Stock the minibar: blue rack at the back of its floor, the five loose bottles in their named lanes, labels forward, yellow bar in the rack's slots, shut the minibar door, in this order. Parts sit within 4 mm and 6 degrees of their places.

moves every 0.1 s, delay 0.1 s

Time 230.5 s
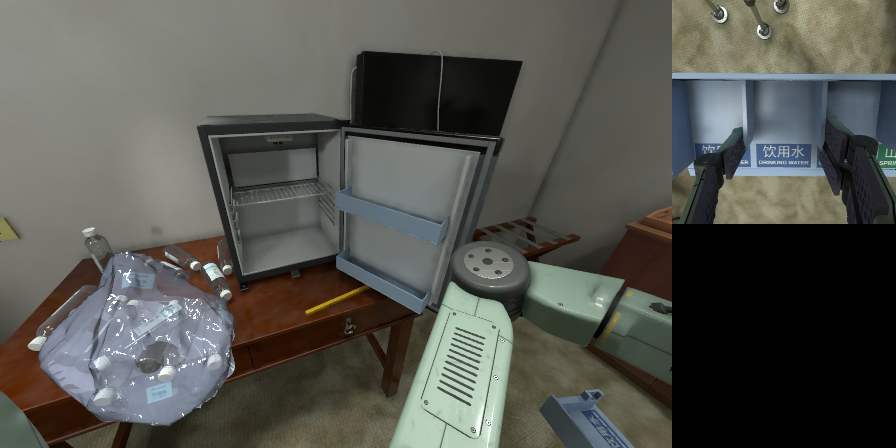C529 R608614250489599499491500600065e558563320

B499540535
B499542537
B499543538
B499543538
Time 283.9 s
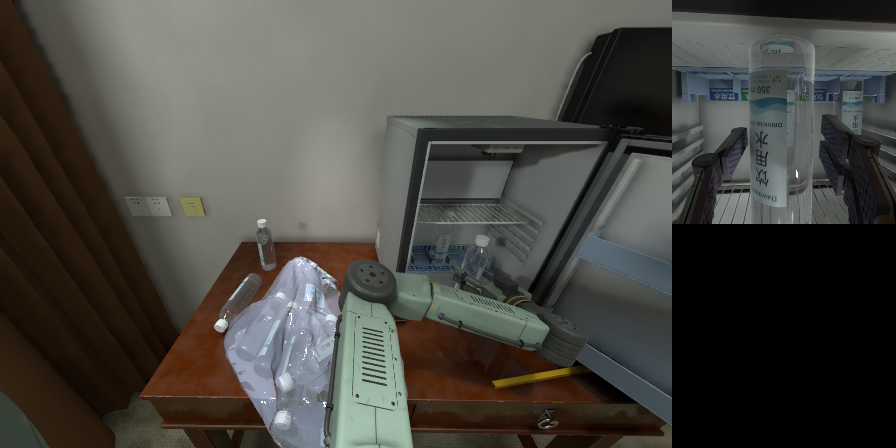C529 R599615384486520597401500486068e520586336

R501501500502491501500
hold
R500499500
hold
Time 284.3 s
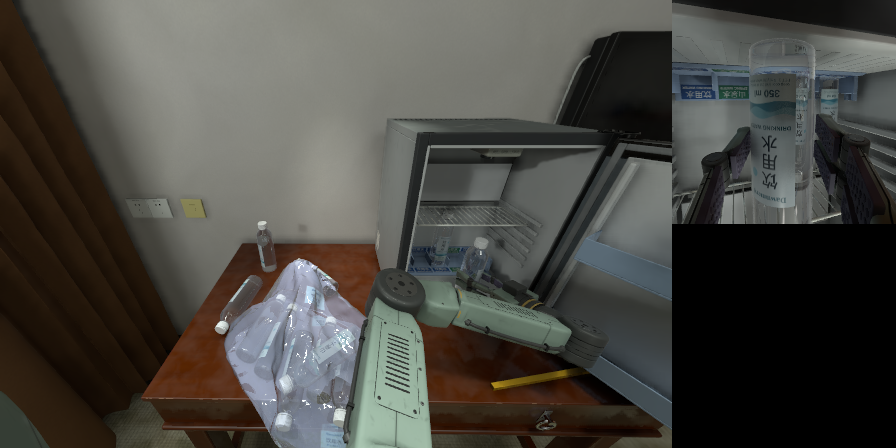C529 R600617384470517594405500470054e530589335

hold
R500499500500500500492
hold
hold
hold
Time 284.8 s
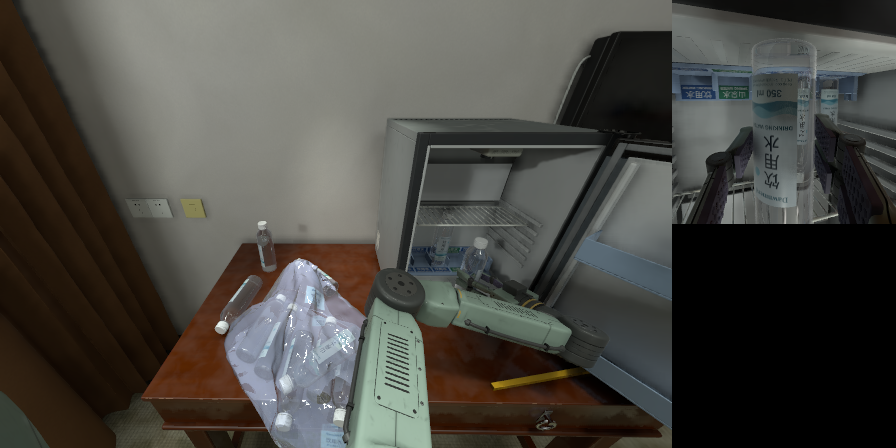C529 R600617384470518594405500470053e530589335

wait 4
R500498500
hold
hold
hold
R501496501
R504494503500503500500
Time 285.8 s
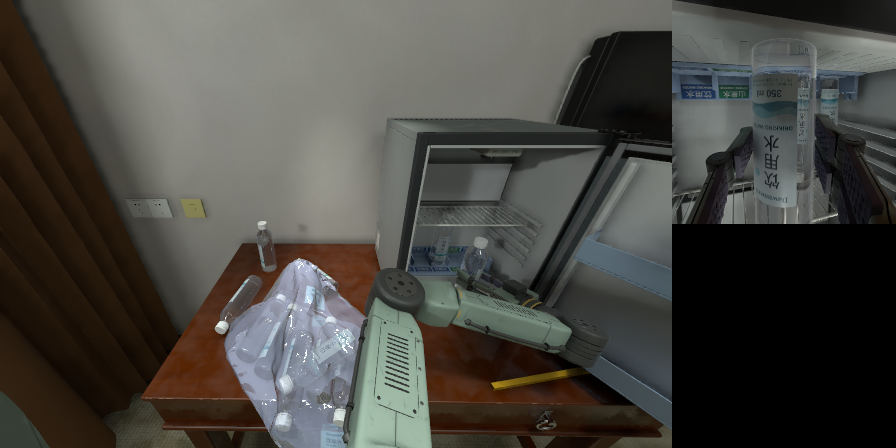C529 R600617384470518594405500470053e530588335

R514493505500511500500
R524494507501519500500e490477501
R532496509501525499500e484477502
R534497510500528500500e479485502
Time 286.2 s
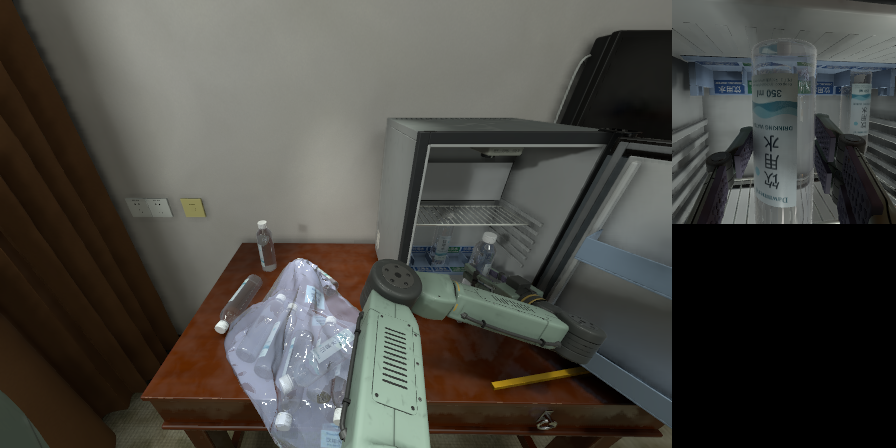C529 R609614387495517598400500494053e525582336

R531499514500527500500e476491502
R526500519500525500500e475495502
R519499524500522500500e476498502
R514500527500519500500e479499501
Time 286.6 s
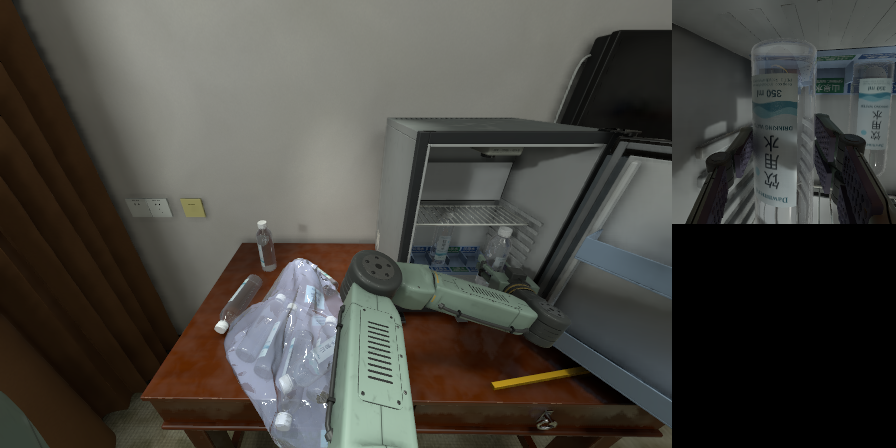C529 R621614395531517594405500531053e515579336

R509500530500514499500e485500500
R505499530500508499500e493501500
R502498530500504500500e501504501
R501498530e505505501
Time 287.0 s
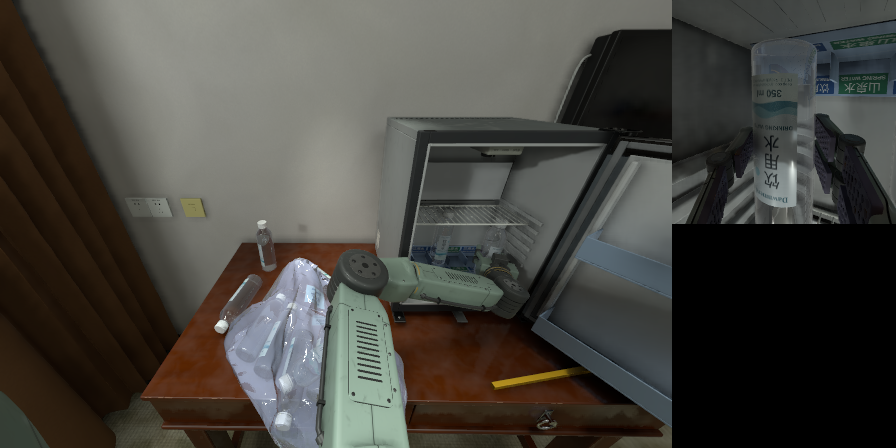C529 R624614409544518588410500544053e512579336

R500500531e506504500
R499500529e507503500
R498500525e506504500
R499501518e506504500
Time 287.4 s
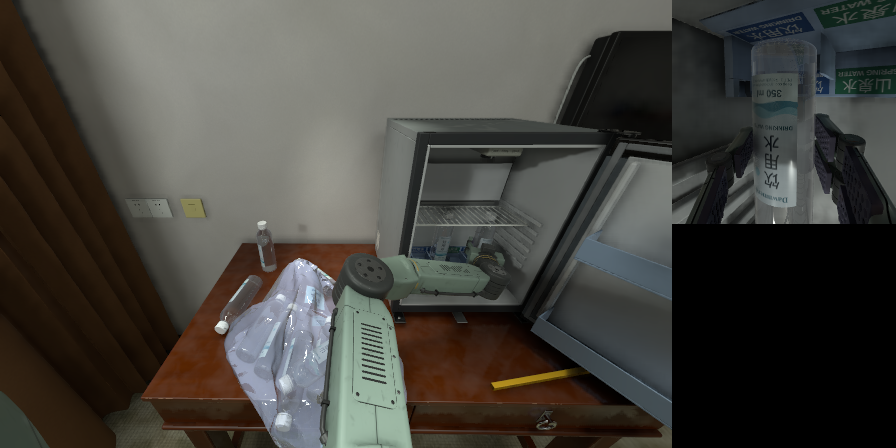C529 R624615420544518588411500545053e514581336

R500503511
R500502506
hold
R499500500500500500510
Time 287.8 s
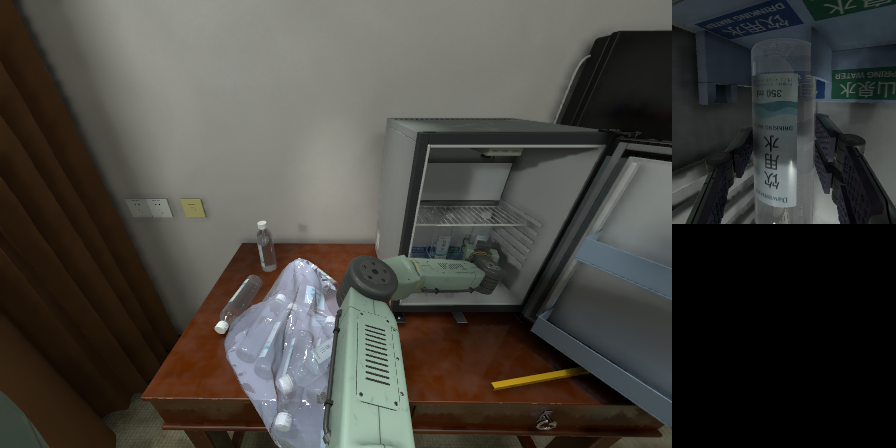C529 R624616424544518588411500545053e516582336

R499500500500500500507
R500500500
R500501500
hold
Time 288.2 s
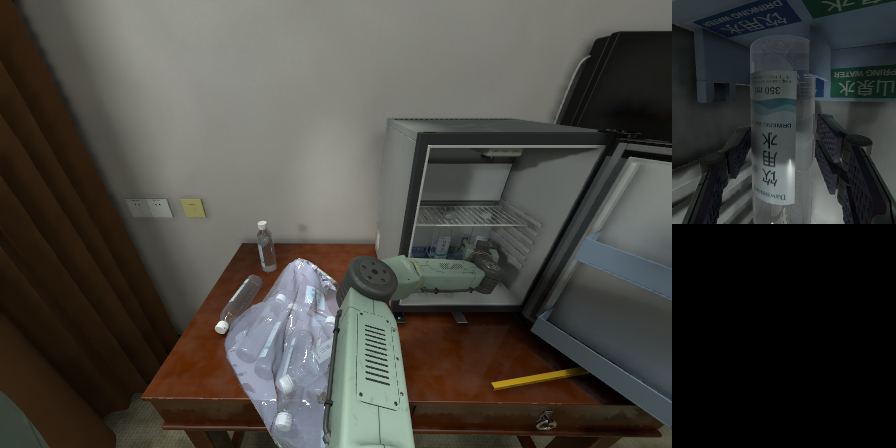C529 R624615424544518588411500545060e516582337

hold
hold
hold
hold
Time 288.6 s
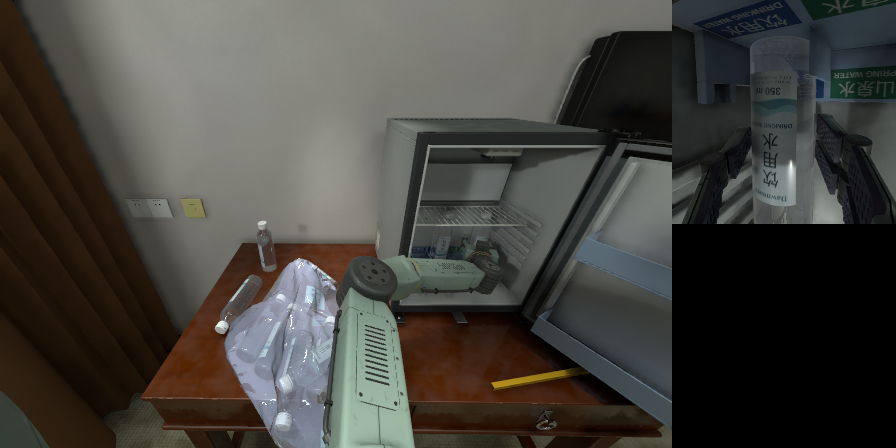C529 R624616424544518588411500545060e516583337

R500501500
hold
hold
hold
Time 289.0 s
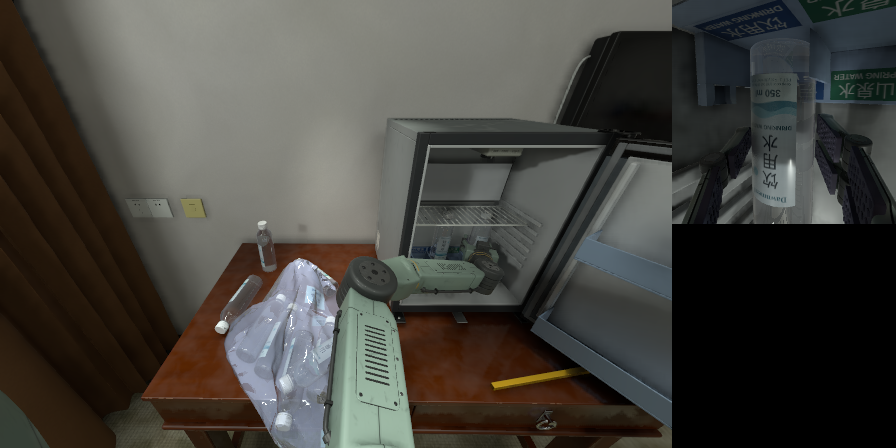C529 R624616424544518588411500545060e516583337

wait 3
R498500495
R494500488500500500508
R487498477500499500500e482492500
R481495466498499501500e475485499
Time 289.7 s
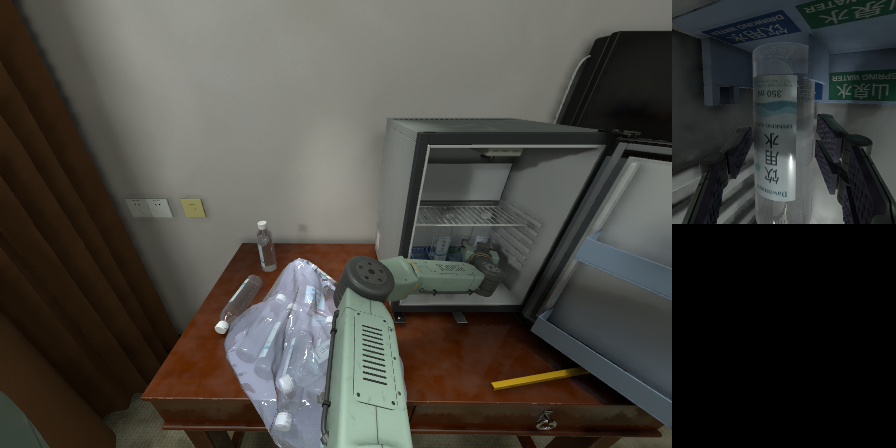C529 R623616422544518588411500545060e514582337

R473491457495497502500e469475496
R467487452492496503500e466468493
R463484450490495505500e467463490
R459482450488494506500e468461486
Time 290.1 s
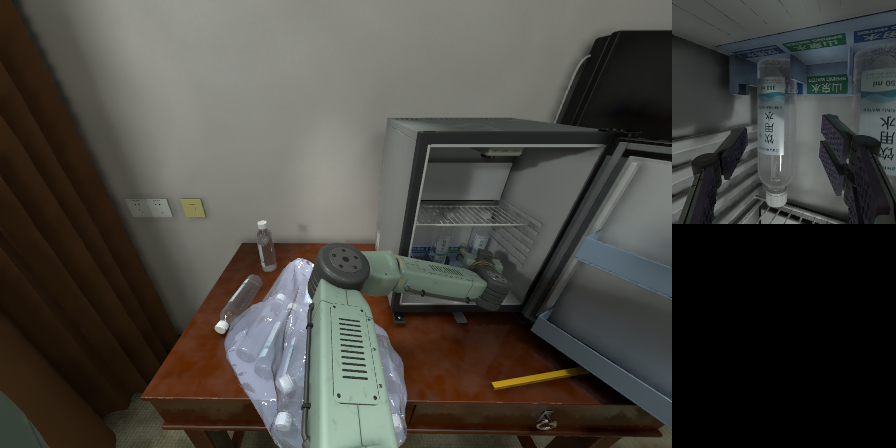C529 R612612404540525588409501541068e501573335

R457482451487494505500e465475486
R454482453486494506500e462486486
R452482457486494506500e461495486
R450482459486494506500
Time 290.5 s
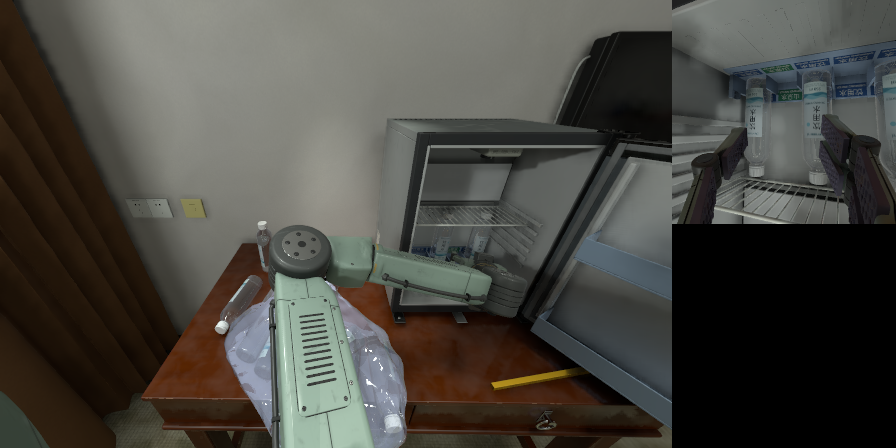C529 R590604381529546584406500533068e481561328

R446482461486494506500
R444481466486495506500e459498478
R442483472486495506500e458507478
R439483477486496506500e457503471
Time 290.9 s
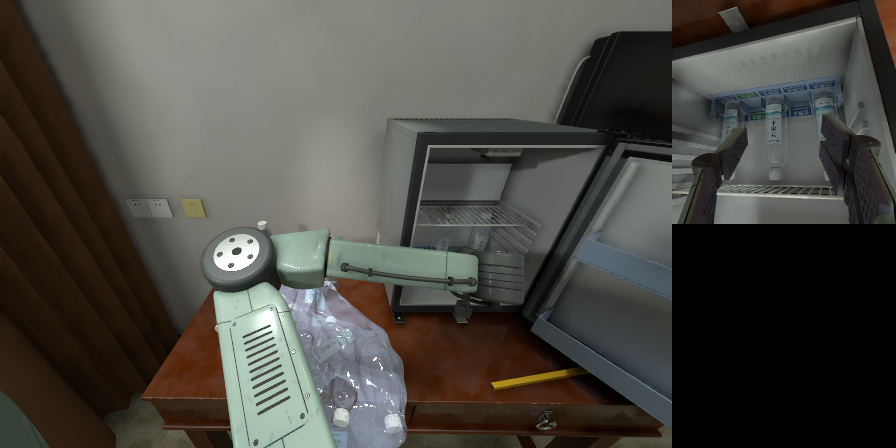C529 R570596366520562576404498526068e467559321

R438483484487496505500e458500466
R434483490486496505500e459503464
R435484498487497505500e467505467
R433484503487498505500e469500463
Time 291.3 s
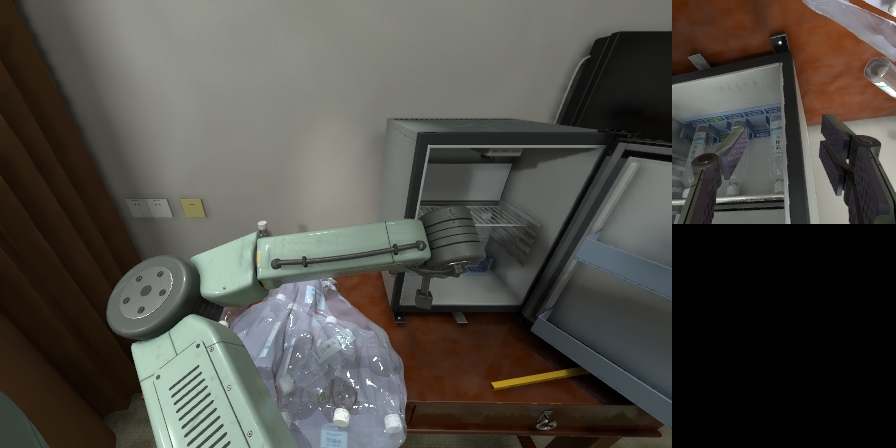C529 R542589359510577563402495522068e449561306

R434485507487498504500e476497466
R433486511488497504500e481499471
R434489513489498504500e486504479
R435491515489498504500e490503484
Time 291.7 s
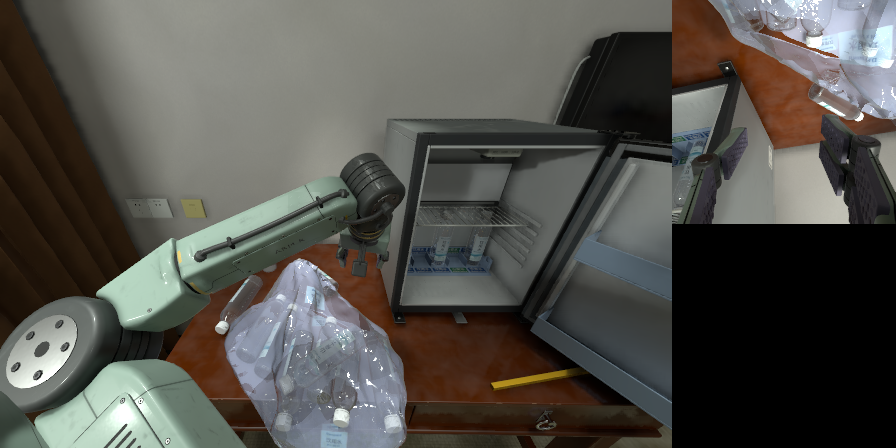C529 R513583361503588548402493520068e437562292

R435494516489498503500e494500489
R435498517490498503500e496491486
R435503518491499503500e497488486
R435507518492499503500e499494494
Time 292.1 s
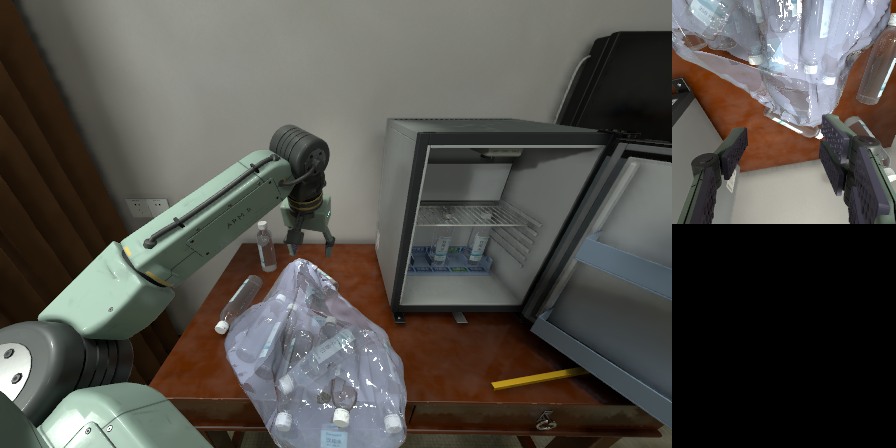C529 R485580368499594533402492519068e434561285

R437516518492499503500e499503500
R442525517494499503500e498510503
R445535516496499503500e496516503
R451543515498499503500e494521501
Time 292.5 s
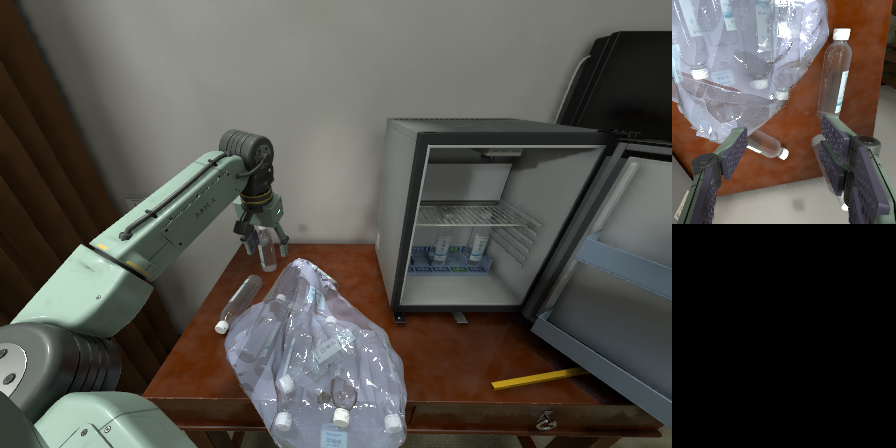C529 R458586375495598521402491519068e433562284

R458550514e493525499
R463555513500500502500e493529497
R469557512501500502500e494530498
R476554510e496526500
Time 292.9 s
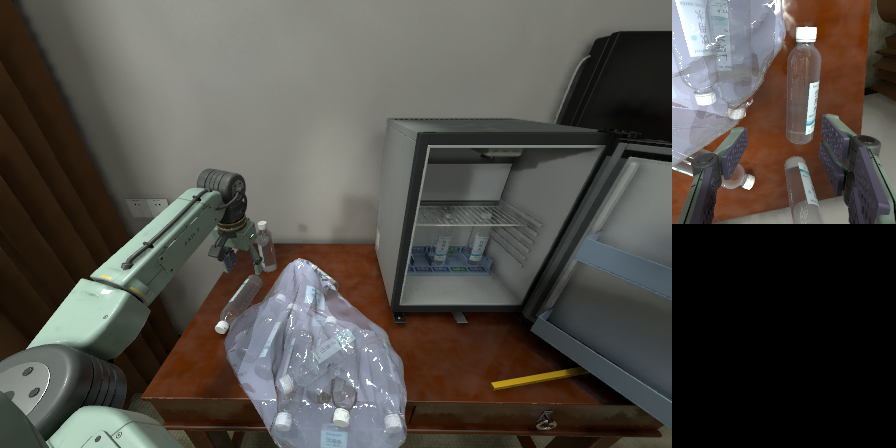C529 R438607381493598518402490519068e430573284

R484542507501499502500
R491528505
R497513503
hold
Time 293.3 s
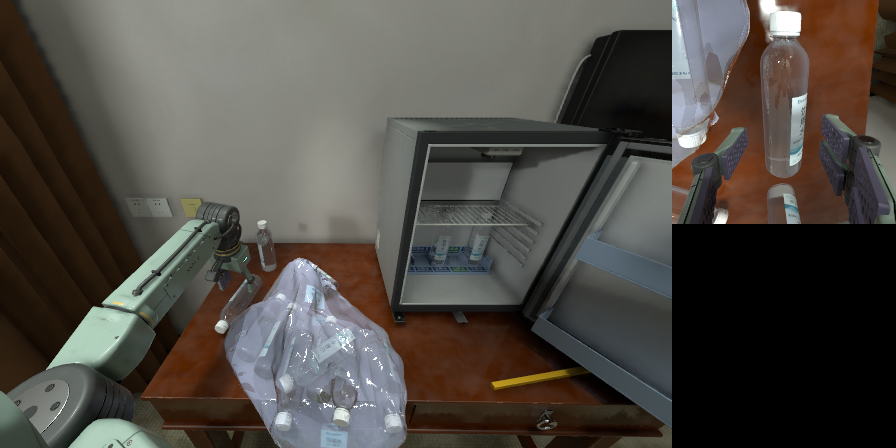C529 R431625385491598519403488519068e429581284

hold
hold
R499506501
R499514502
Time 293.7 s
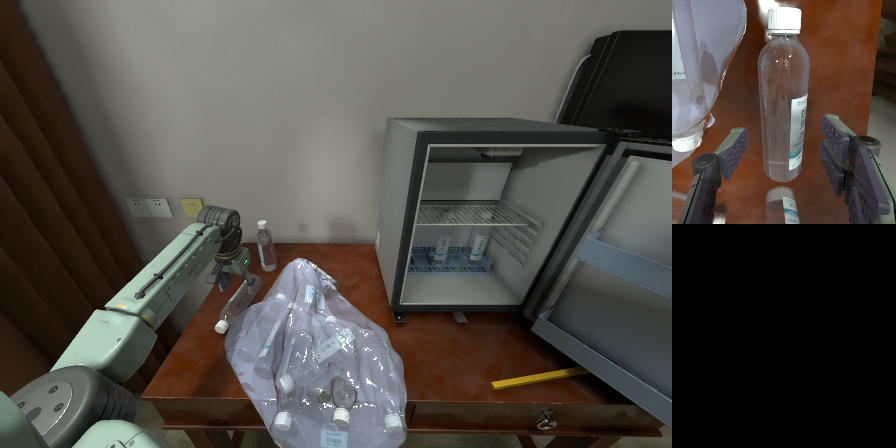C529 R431626385491598520403487518068e429582284

R499522504
R498526505
R498525504e500509502
R498520503
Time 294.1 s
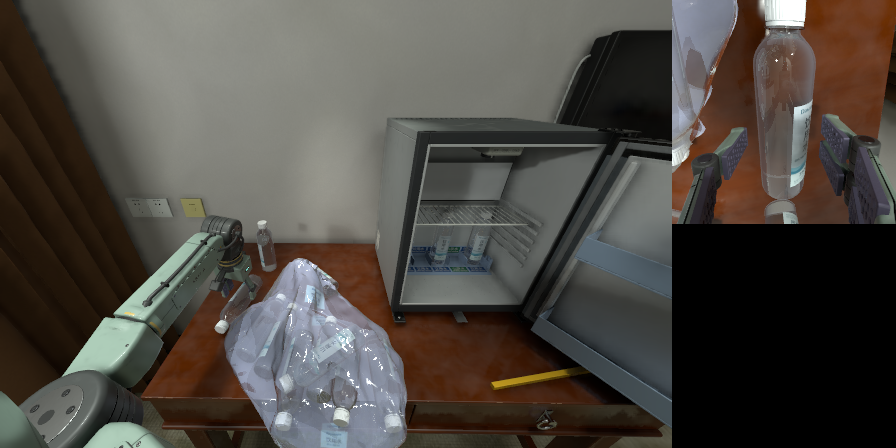C529 R430635386491598520403487518068e429587285

R499511503
R500506501
hold
R500500500
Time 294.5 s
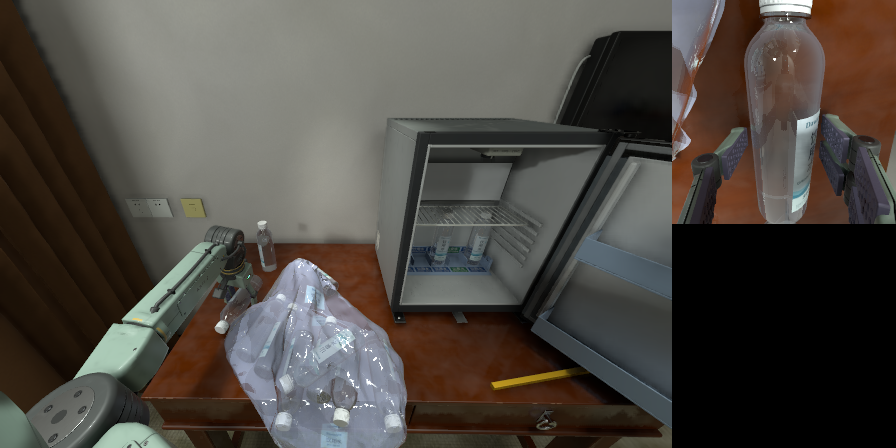C529 R429641387491598519403487518068e429589286

R500500500500500500478
hold
R500500500
hold
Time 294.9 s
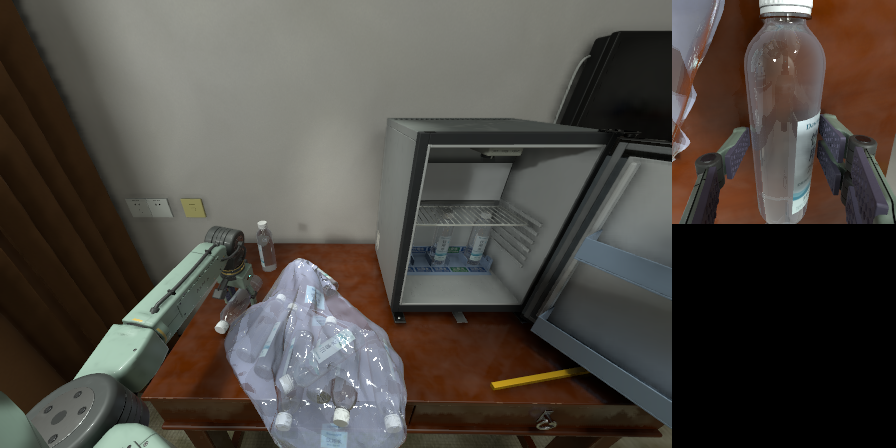C529 R429641387491598520403487518057e429589286

hold
hold
hold
R500500500500500500492
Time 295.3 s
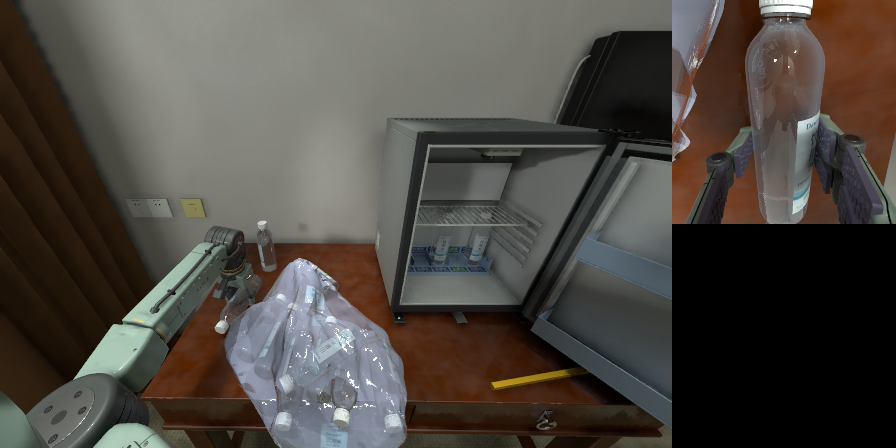C529 R429641387491598520403487518053e429589286

R500499500
R500495500
R501489499
R501477498
R501467497
R501467497
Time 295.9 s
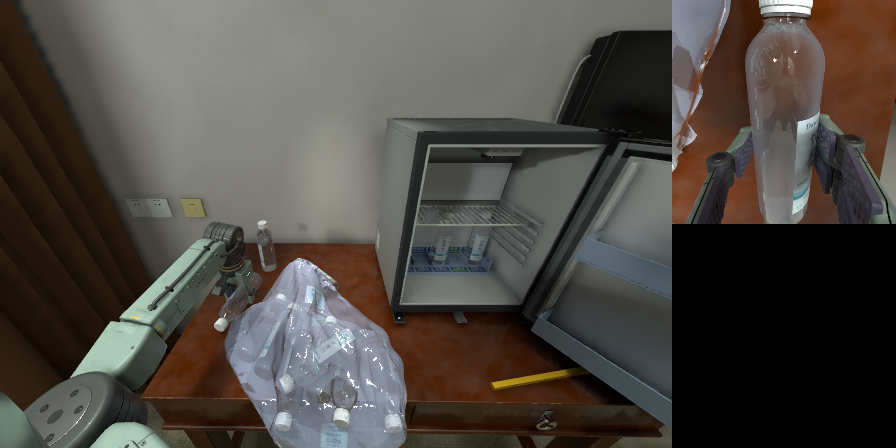C529 R430634387491598519403487518053e429585285

R501476497e500486498
R501487499
hold
hold
